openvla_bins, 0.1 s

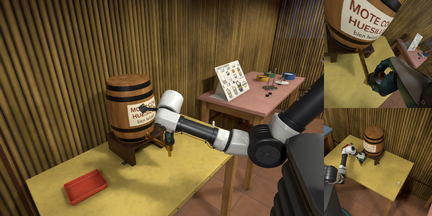R 31 121 810, 5 92 39, 6 -39 92, 31, tips 16 23 124, 24 69 125, 7 70 125, -9 40 61, -21 39 55. Base. Camera 621, -5 -92 -40

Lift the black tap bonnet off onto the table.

128 128 128 126 91 112 44 128 126 129 128 130 128 128 129 128 128 128 128 128 128 128 128 128 128
